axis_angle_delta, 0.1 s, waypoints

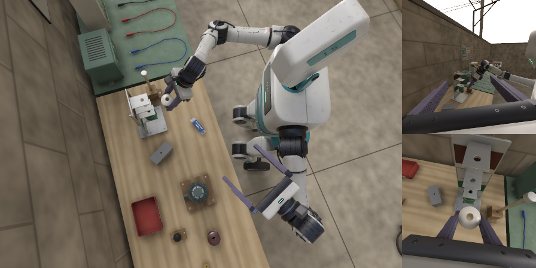R 563 50 160, 47 20 -86, 39 -92 0, 54. L 275 333 400, 73 -68 -8, -66 -73 16, 128. Base. Camera 402 429 1114, 0 -25 -97, -100 -6 1

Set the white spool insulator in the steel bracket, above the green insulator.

right position: 1.4 1.3 0.9; rotation: 0.26 -0.26 -0.93 1.7; gripper: 4.4
left position: 0.0 0.0 0.0; rotation: -0.10 -0.41 -0.91 0.1
